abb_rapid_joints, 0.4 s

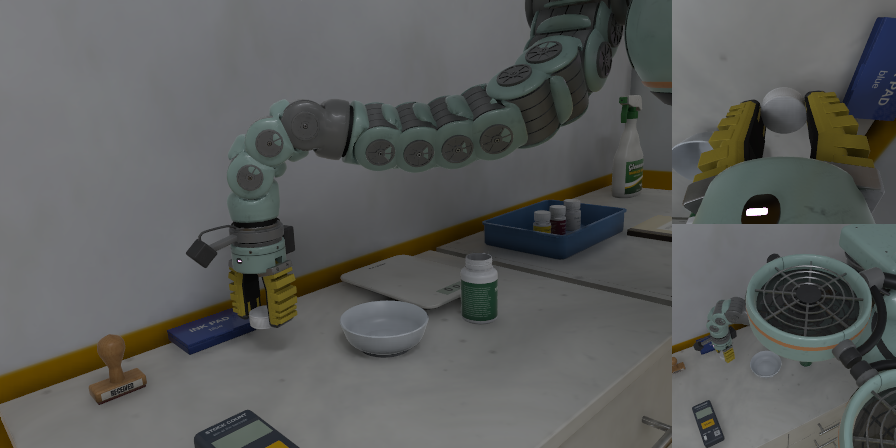R joints -96 19 25 9 25 -34 -47, 463 396 64, 1 1 -100, 97 25 1, 37. Torso joints 677. Camera -140 748 350, 76 -61 -24, -64 -77 -7
MoveAbsJ [-96.0,19.1,24.8,9.4,25.0,-34.4,-46.9], vmax, fine, tool0;
g_MoveTo 36.6;
Set_torso [677.2];

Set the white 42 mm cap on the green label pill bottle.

MoveAbsJ [-95.6,19.1,24.5,9.5,24.8,-34.5,-46.7], vmax, fine, tool0;
g_MoveTo 27.4;
Set_torso [720.3];
